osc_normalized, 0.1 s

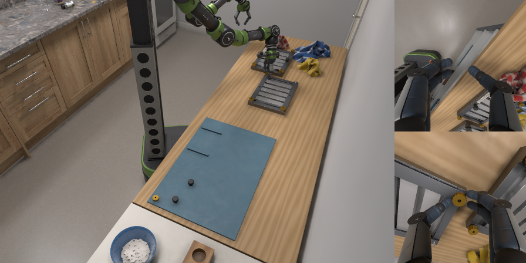R 617 -36 907, 0 2 -100, 0 100 2, 26, tips 0 -24 145, 12 20 146, -12 20 146. L 541 477 997, 0 -1 -100, 100 -4 0, 30, tips 0 24 145, 12 -23 146, -12 -23 147. Base. Camera 70 -1562 1904, 5 72 -69, 100 -7 0

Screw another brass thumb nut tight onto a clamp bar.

[0.001, 0.002, 0.002, 0.003, 0.000, 0.350, 0.55, 0.000, 0.000, 0.000, 0.000, 0.000, 0.000, 0.000, 0.008, 0.001, 0.000, 0.000, 0.000, 0.000, 0.000, 0.000, 0.53, 0.000, 0.000, 0.000, 0.000, 0.000, 0.000, 0.000, 0.000, 0.000, 0.000, 0.000, 0.000]
